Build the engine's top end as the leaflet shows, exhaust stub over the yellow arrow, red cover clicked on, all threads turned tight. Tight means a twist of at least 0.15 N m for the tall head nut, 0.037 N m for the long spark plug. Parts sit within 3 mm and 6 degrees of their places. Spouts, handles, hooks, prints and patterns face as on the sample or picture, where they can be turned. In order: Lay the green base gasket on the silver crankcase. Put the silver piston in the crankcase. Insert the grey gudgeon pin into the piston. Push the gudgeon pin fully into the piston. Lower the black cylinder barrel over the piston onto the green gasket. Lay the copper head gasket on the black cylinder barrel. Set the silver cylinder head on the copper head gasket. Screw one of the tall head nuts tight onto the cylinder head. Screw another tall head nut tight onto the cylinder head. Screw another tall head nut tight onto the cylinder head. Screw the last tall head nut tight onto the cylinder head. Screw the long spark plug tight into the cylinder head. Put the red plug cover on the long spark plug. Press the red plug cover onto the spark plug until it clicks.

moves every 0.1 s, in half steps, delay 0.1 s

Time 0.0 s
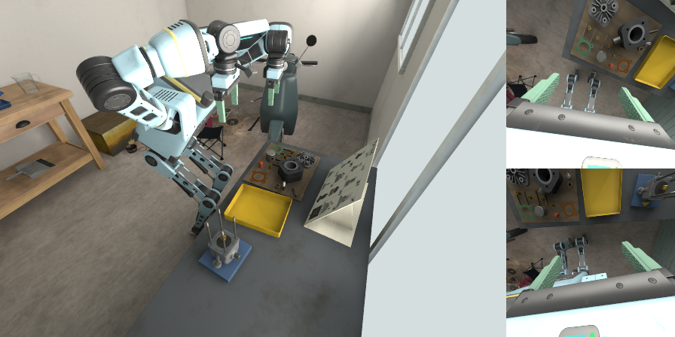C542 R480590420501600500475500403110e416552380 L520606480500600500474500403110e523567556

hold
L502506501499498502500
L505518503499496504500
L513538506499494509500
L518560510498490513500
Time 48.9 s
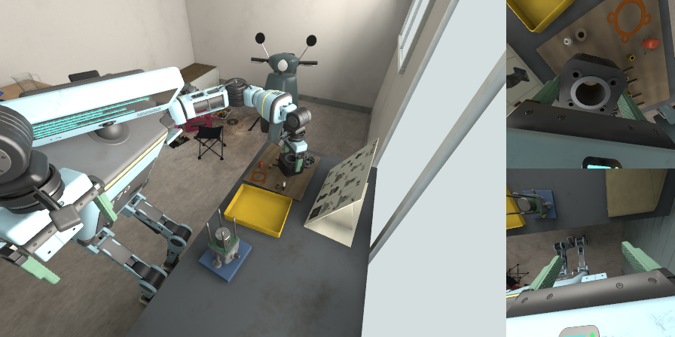C542 R429590300501600500469500405110e363552265 L541656436500600500462500592093e481602486

L460410439500484500500e504458481
L450428427500482500500e507466476
L446436420500484500500e508468471
L444444416500486500500e510470464
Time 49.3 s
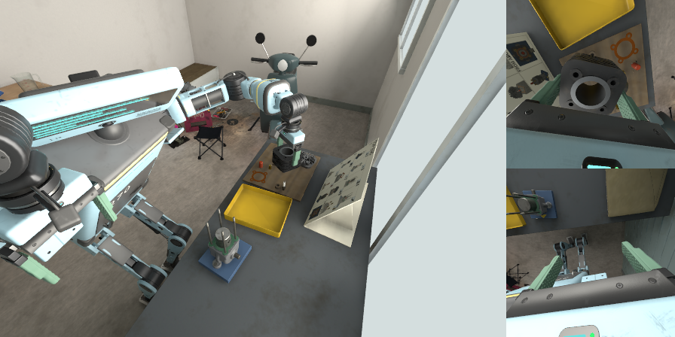C542 R429590300501600500469500405110e363552265 L532639423500600500450501587093e482594483

L443448413500486500500e510470461
L443448413500484500500e510466454
L442450414500484500500e509464448
L442450414500486500500e507464444
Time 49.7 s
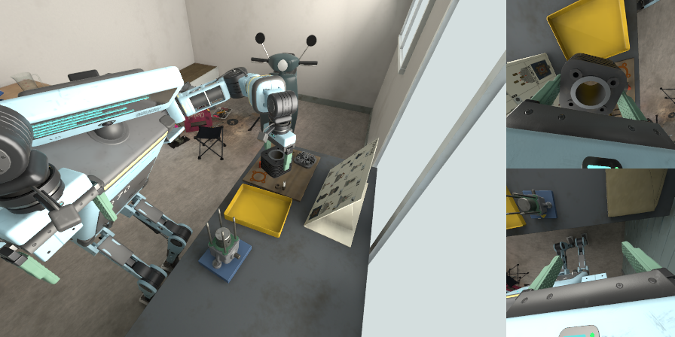C542 R429590300500600500469500405110e363551265 L519629405500600500441500581093e484587474

L444448416500486500500e505462440
L444450416500486500500e504464435
L442456414500486500500e500466432
L440460411500486500500e496466427
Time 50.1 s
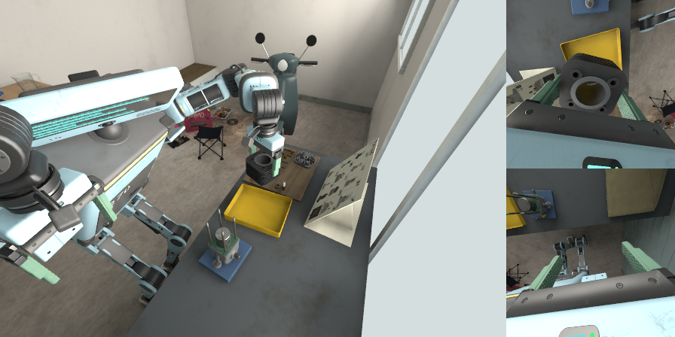C542 R429590300501600500469500405110e363552265 L507620386500600500432500574093e485580461

L440468411500484500500e494468423
L438474409500484500500e491472421
L438484409500486500500e488476419
L438490407498486499500e484480417
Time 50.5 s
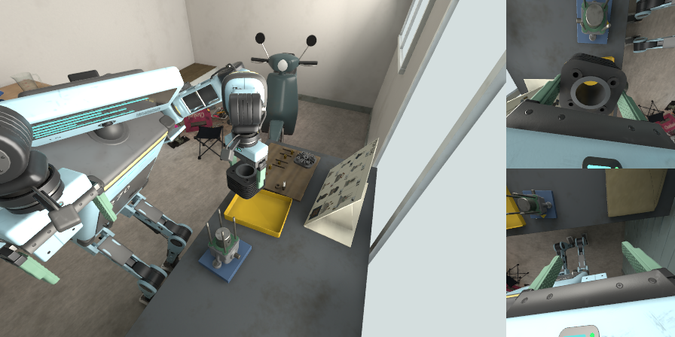C542 R429590300500600500469500405110e363552265 L494614367500600500424500565093e484573445

L438494407498486499500e480484416
L438498409500486500500e475488415
L441500416500486500500e473492419
L447500425500488500500e472494428
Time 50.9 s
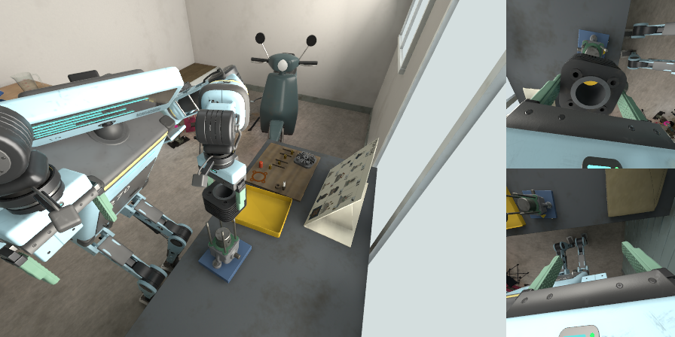C542 R429590300500600500469500405110e363552265 L481615347500600500418500557093e480570426

L462498445500492500500e476496450
L478496468500494500500e485500468
L492496487e492498490
hold
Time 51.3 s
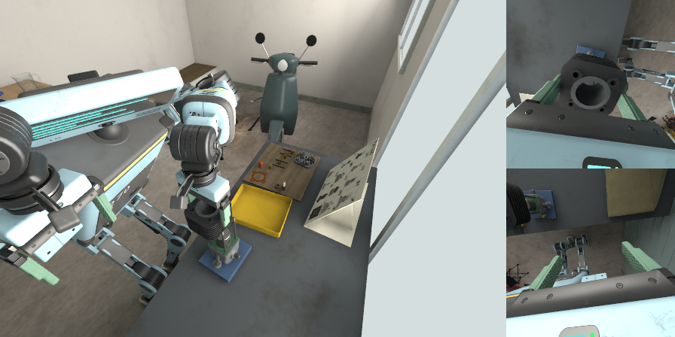C542 R429590300500600500469500405110e363552265 L473616336500600500414500551093e475570413

hold
hold
L506496509
L513500521
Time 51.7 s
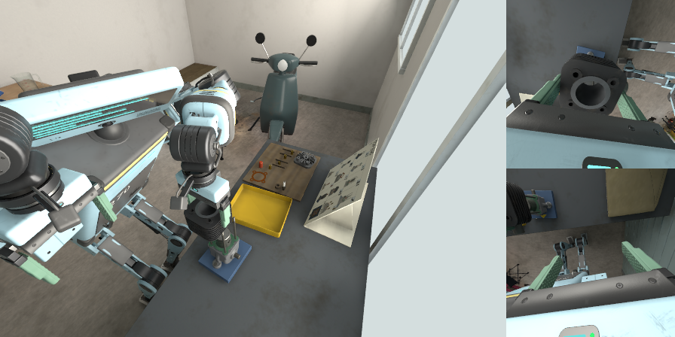C542 R429590300501600500469500405110e363552265 L474616337500600500414500552093e475569413

L520502531
L522504532
L516508523
L508510510
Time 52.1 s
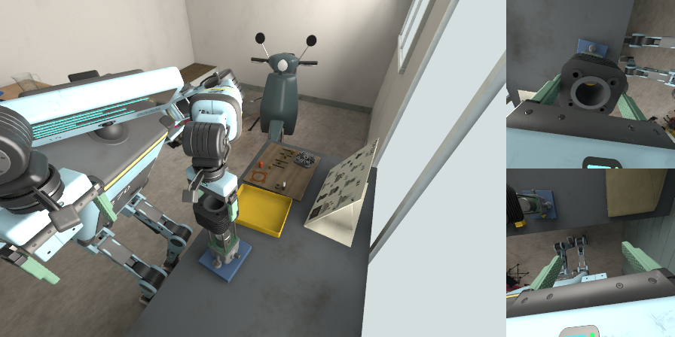C542 R429590300501600500469500405110e363552265 L478618343500600500414500552093e478570419

L501508503
L499508502
L499516502e502502501
L500528500e504508501
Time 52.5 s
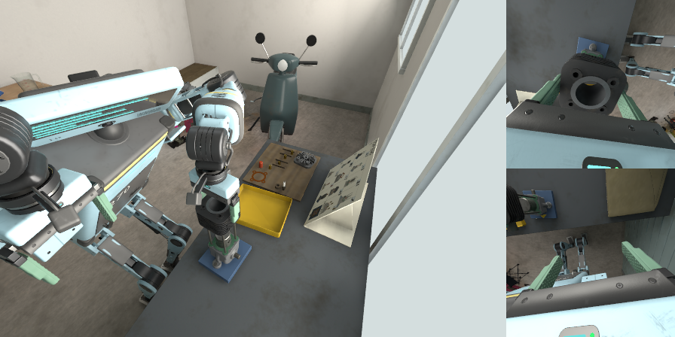C542 R429590300501600500469500405110e363552265 L478621343500600500414500552093e480572420

L500538500e507514500
L500546500e509518501
L500544500e509520501
L497538501e509520501
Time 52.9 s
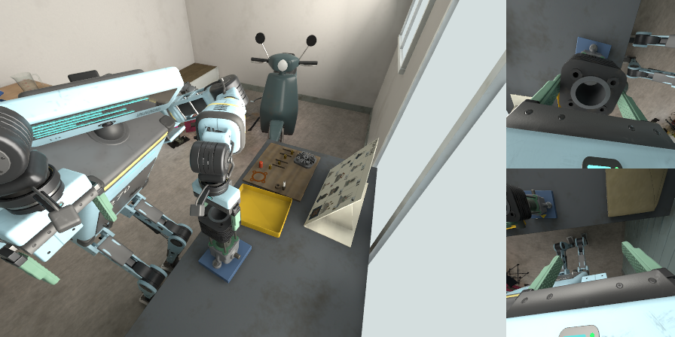C542 R429590300501600500469500405110e363552265 L479631343500600500414500552093e481575421

L499526502e506512499
L500514500e503506499
L500510500e501504498
L497512501e503508499
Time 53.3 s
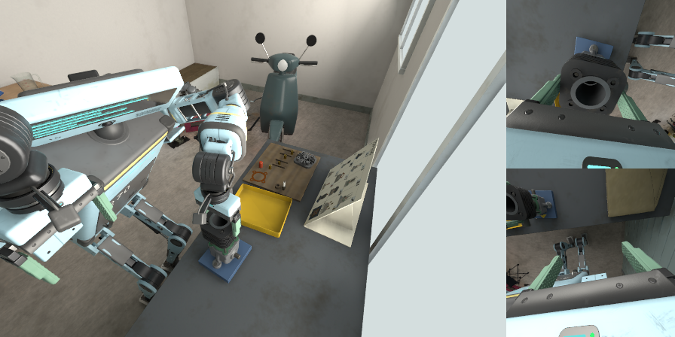C542 R429590300501600500469500405110e363552265 L479638343500600500414500552093e483579420

L497524501e504512501
L500540500e506516499
L500544500e507520497
L499538502e507520497
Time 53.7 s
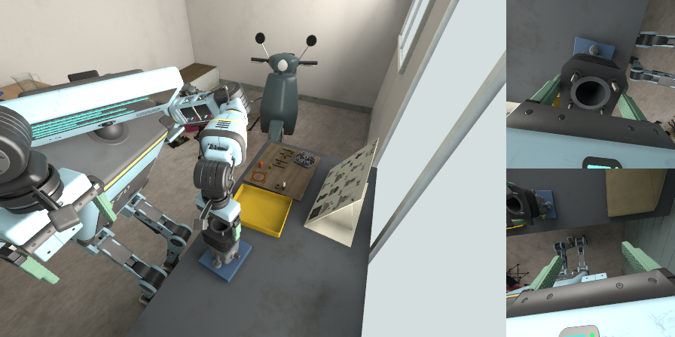C542 R429590300501600500469500405110e363552265 L479645343500600500414500552093e484582420

L499530502e504514498
L500520500e501506498
Le501506498
hold
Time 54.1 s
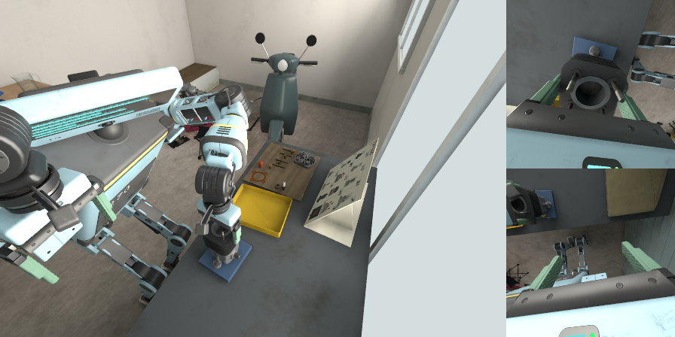C542 R429590300501600500469500405110e363552265 L478647343500600500414501552093e484583420

hold
L500512500
L500508500
L500504500
L500500500500500500510
hold
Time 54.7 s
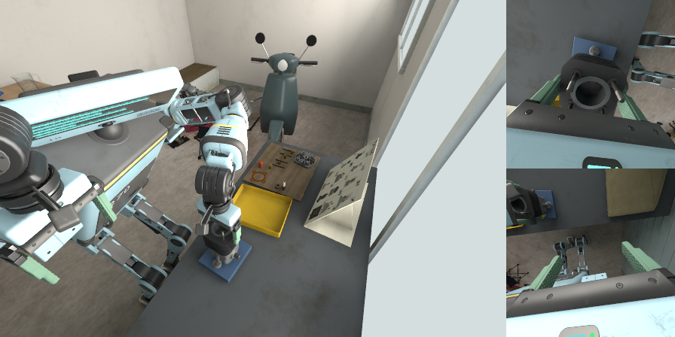C542 R429590300501600500469500405110e363552265 L478647343500600500414501552095e484583420

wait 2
L500498500
L500488500
L500472500
L500448500
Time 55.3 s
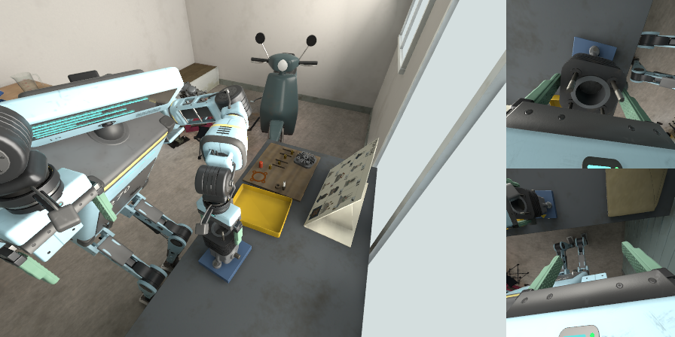C542 R429590300501600500469500405110e363552265 L478646343500600500414501552103e484583420

L501430503e488464504
L503426517502498501500
L509436533
L519476561500494500500
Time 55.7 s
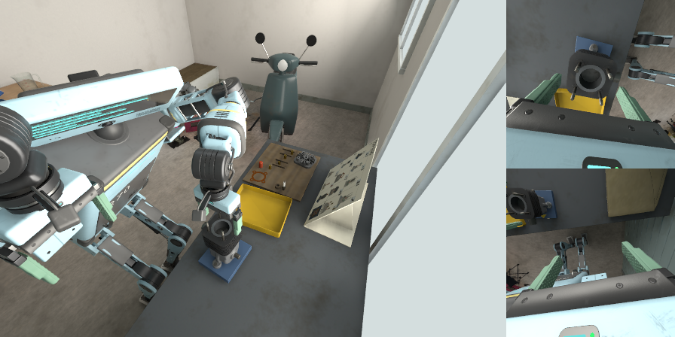C542 R429590300501600500469500405110e363552265 L479633345500600500414500551103e482577422

L526516586500492500500e519502586
L528538597500490500500e519512593
L528540597500490500500e514516597
L528542594500492500500e509520593
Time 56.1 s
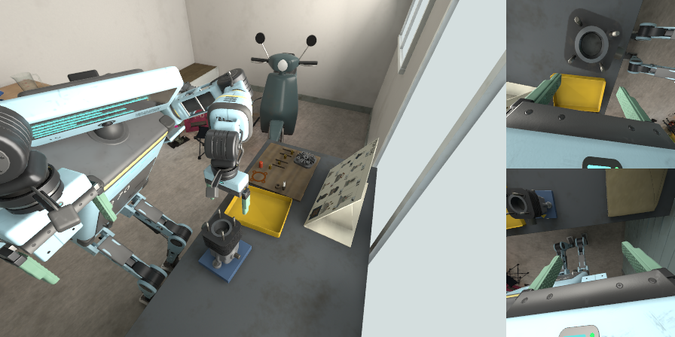C542 R429590300501600500469500405110e363552265 L484633361501600500411501546103e485576438

L527542596502492501500e505524593
L528540597502490501500e498524595
L528540597500490500500
L529540595500492500500
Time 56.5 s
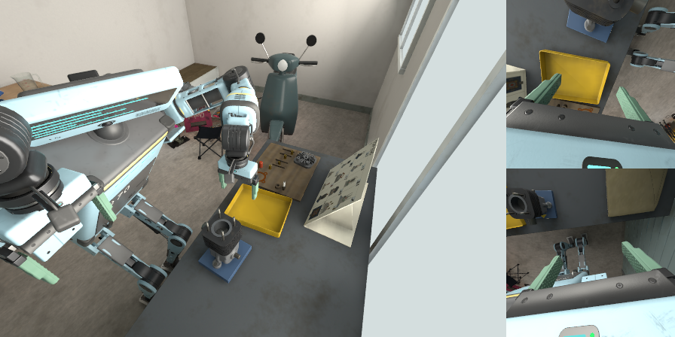C542 R429590300501600500469501405110e363552265 L490642382500600500408500540103e486581459

L529540595500492500500
L528542597500490500500e474526584
L527542596502490501500
L528540594503492499500
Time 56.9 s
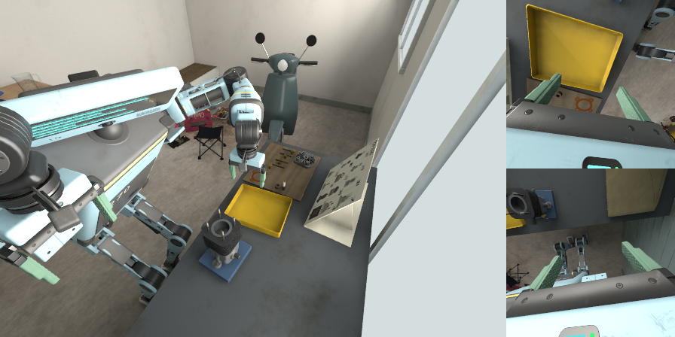C542 R429590300501600500469501405110e363552265 L496651402500600499406501534103e482588479

L528540597501492498500
L528542597500490500500
L527546591500488500460e459528559
L525550580500490500460
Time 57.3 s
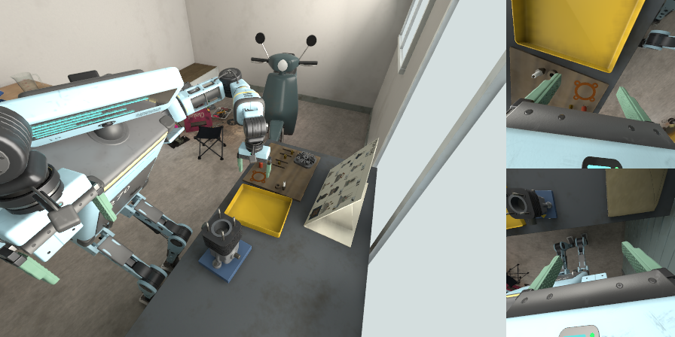C542 R429590300501600500469501405110e363552265 L503661425500600499404500526103e472597498

L520550567500492500460
L512542542502494501460
L506532519
L502516504501500498500
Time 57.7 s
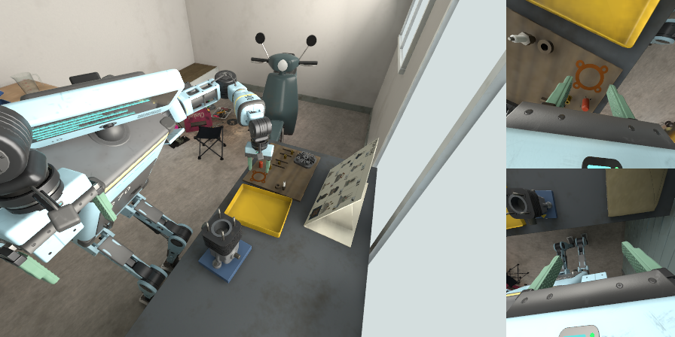C542 R429590300501600500469500405110e363552265 L507671437500600499402500521050e468602503

hold
hold
L500500500
L500502500
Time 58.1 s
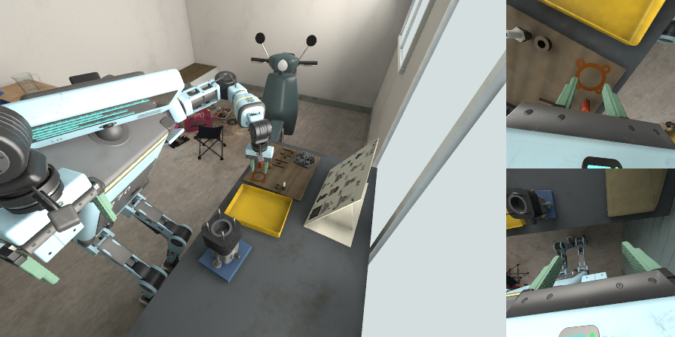C542 R429590300501600500469500405110e363552265 L507672438501600500402501521046e468602503

L500508500
L500516500
L500528500
L500532500
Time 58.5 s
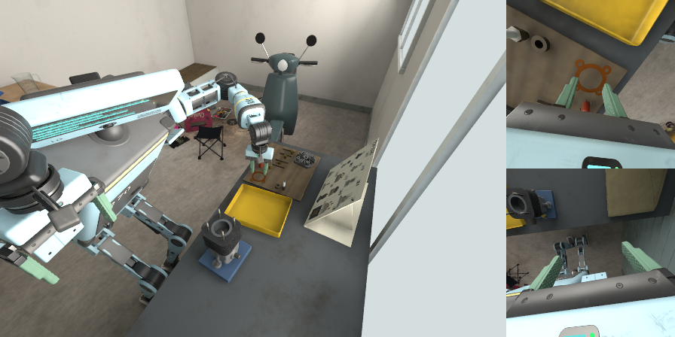C542 R429590300501600500469500405110e363552265 L507675438500600500402500521046e468603503

L499526502
L500516500
L500512500
L499508502
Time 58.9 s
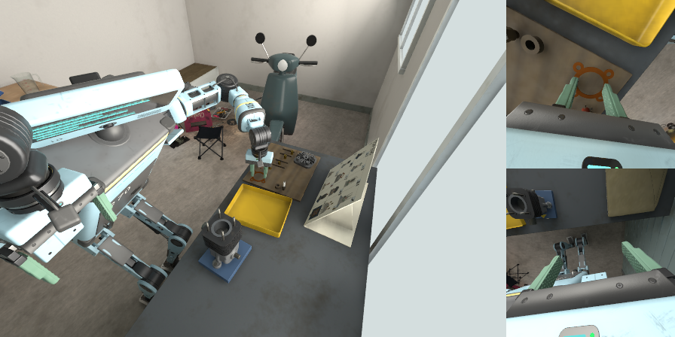C542 R429590300501600500469500405110e363552265 L507680438501600500402501522046e469605502

L492504502500504500500
L482504505500510500500
L473504508500516500500
L466504511500520500500
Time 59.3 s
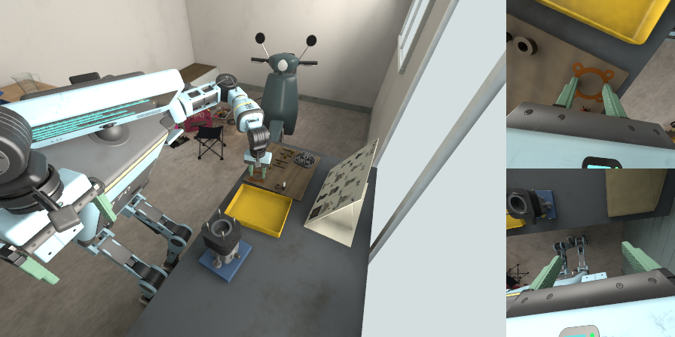C542 R429590300501600500469500405110e363552265 L504680438501600499403501526046e468605503

L463504511500520500500
L462504510500520500500
L467504509500518500500
L476504507500514500500
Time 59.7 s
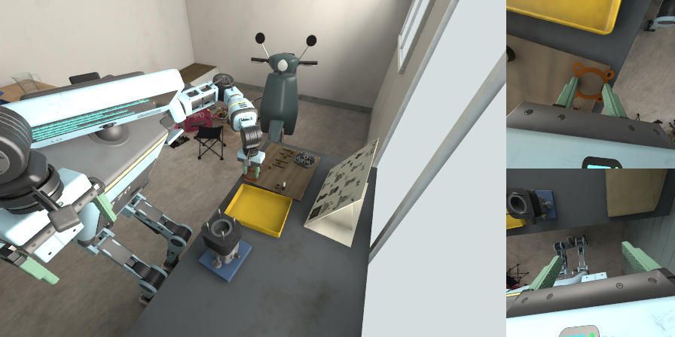C542 R429590300501600500469500405110e363553265 L496680440501600499409501541046e463606508

hold
L494504501
hold
hold
L496494502
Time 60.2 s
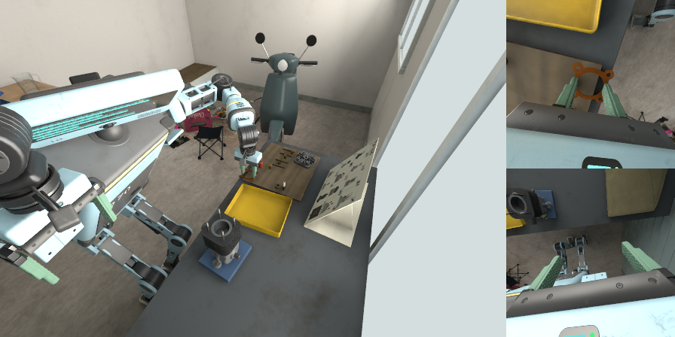C542 R429590300501600500469500405110e363553265 L495680441501600499410501544046e462607509

L491484503501502503470
L482470509
L471464514500500500500
L471470514
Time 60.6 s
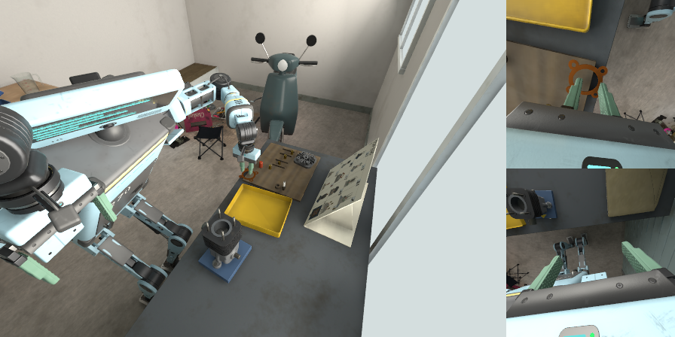C542 R429590300501600500469500405110e363553265 L492676442500600500410500545023e461606510

L479482510
L489492505
hold
hold
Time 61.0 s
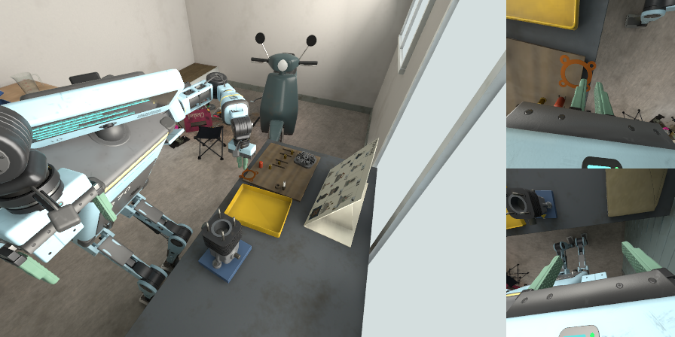C542 R429590300501600500469500405110e363552265 L488672444500600500410501544016e456607514

L503508499
L503518499e507498497
L501530498e508500496
L501534498e508502496
L500528500
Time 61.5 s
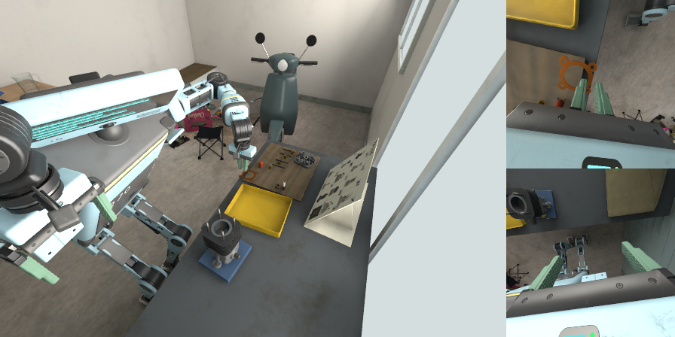C542 R429590300501600500469500405110e363552265 L488676444500600500410500544016e457607513

L500516500
L500512500500498500500
L499508502
L499504502
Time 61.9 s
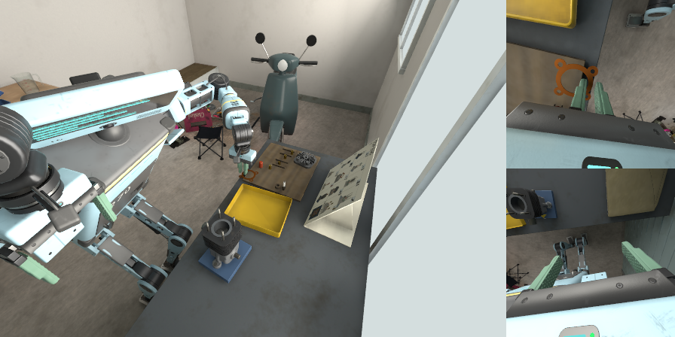C542 R429590300501600500469500405110e363553265 L489680444500600500410500544016e458607513

L499504502500500500493
hold
hold
L500502500500500500497
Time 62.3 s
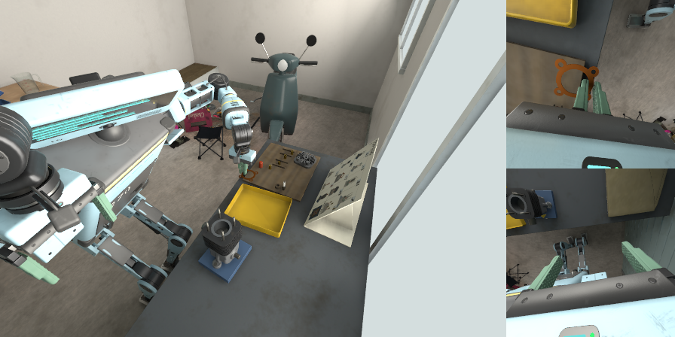C542 R429590300501600500469500405110e363553265 L488681444501600499410501544010e458607513

hold
hold
L500498500500500500504
hold
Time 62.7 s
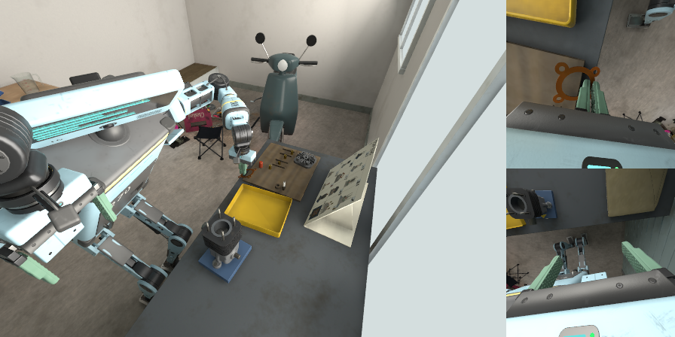C542 R429590300501600500469500405110e363553265 L488681444501600499410501544005e458608513

hold
hold
L500496500
L500492500500500500510
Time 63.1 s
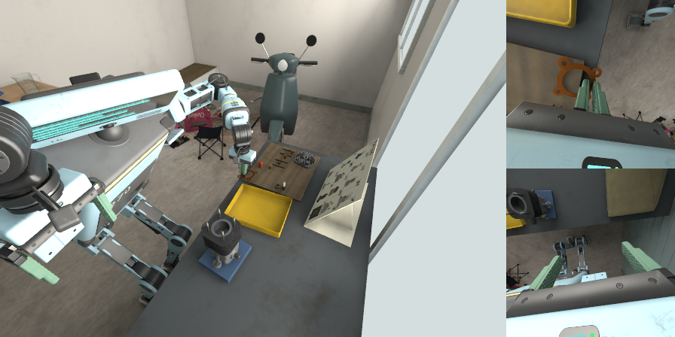C542 R429590300501600500469500405110e363553265 L488681444501600499410501544007e458607513

L500488500500504500500
L499488502500506500500
L496490502500512500500
L496494502500516500500
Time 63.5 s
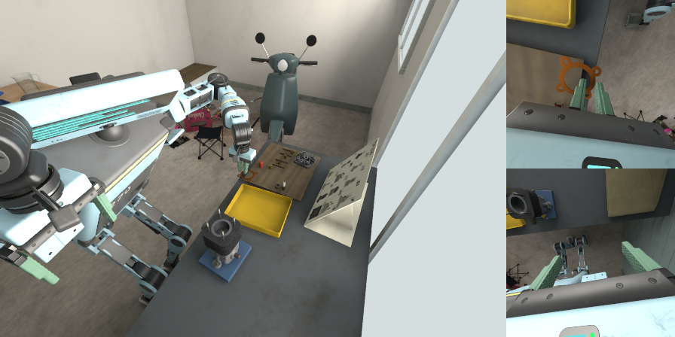C542 R429590300501600500469500405110e363553265 L488678444501600499411501546017e457607513

L499496502500512500500
hold
hold
hold
